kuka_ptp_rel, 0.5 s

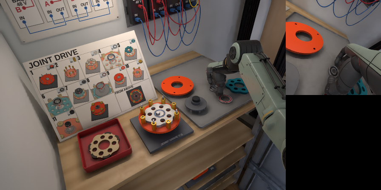R joints 30 9 94 3 -64 -5, 586 -259 11, 2 -1 -100, 90 -43 3, 28, tips 22 23 129, 22 89 130, 8 53 89, -13 49 80. Torso joints 681. Base. Camera 155 265 504, 72 -31 -62, -48 -87 -11

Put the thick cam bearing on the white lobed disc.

PTP_REL {A1 0.03, A2 -0.13, A3 -0.76, A4 0.04, A5 0.88, A6 -0.09}
GRIP(22.6)
SET_thumb({thumb_x -0.1, thumb_y 5.3, thumb_z -0.8})
SET_index({index_x 0.0, index_y -5.0, index_z 0.0})
